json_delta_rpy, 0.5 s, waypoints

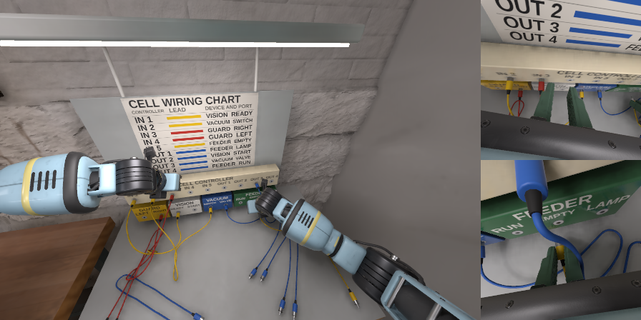R 566 -74 61, 56 9 -83, 17 -98 0, 12. L 505 233 254, 67 0 -75, 1 -100 1, 21. Base. Head 0 34. Camera 96 0 642, 83 0 -56, 0 -100 0

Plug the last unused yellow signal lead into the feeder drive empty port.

{"right": {"position": {"x": 0.3, "y": 0.0, "z": 0.1}, "grip": 0.00}, "left": {"position": {"x": 0.4, "y": 0.0, "z": 0.1}, "rotation": {"roll": 0.1, "pitch": -0.4, "yaw": 0.0}}, "base": {"forward": -0.2, "left": 0.0, "turn_left": 0.0}}
